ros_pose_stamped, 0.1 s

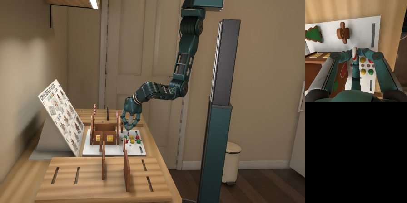R 342 262 68, 18 -15 -97, -93 29 -22, 4, tips 0 -8 152, 10 6 152, -10 6 152. Base. Camera 64 1557 513, 12 -97 -22, -99 -14 7
pose: {position: {x: 0.3423, y: 0.2619, z: 0.0680}, orientation: {x: -0.585, y: 0.803, z: -0.114, w: 0.032}}
gripper: {position: 0.0039}
thumb: {thumb_x: 0.0000, thumb_y: -0.0083, thumb_z: 0.1523}
index: {index_x: 0.0098, index_y: 0.0057, index_z: 0.1522}
middle: {middle_x: -0.0096, middle_y: 0.0055, middle_z: 0.1522}
base: {forward: 0.0000, left: 0.0000, turn_left: 0.000}

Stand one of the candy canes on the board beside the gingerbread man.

pose: {position: {x: 0.3427, y: 0.2606, z: 0.0626}, orientation: {x: -0.585, y: 0.804, z: -0.104, w: 0.035}}
gripper: {position: 0.0000}
thumb: {thumb_x: 0.0000, thumb_y: -0.0010, thumb_z: 0.1487}
index: {index_x: -0.0032, index_y: 0.0007, index_z: 0.1452}
middle: {middle_x: 0.0022, middle_y: 0.0006, middle_z: 0.1461}
